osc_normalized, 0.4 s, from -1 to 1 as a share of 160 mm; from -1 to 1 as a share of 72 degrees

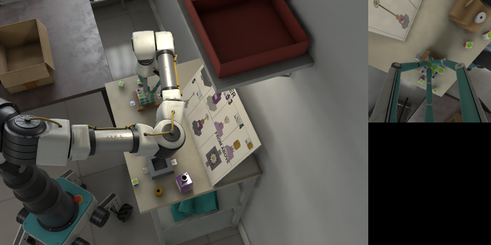R 525 -240 89, 0 0 -100, -74 67 0, 14, tips 0 -12 198, 13 5 199, -13 6 199. Camera -162 -789 1389, 42 24 -87, 48 -88 -1

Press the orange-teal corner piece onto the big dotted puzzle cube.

[0.001, -0.003, -0.061, 0.000, 0.000, 0.000, 1.00, 0.000, 0.000, 0.000, 0.000, 0.000, 0.000, 0.000, 0.000, 0.000]
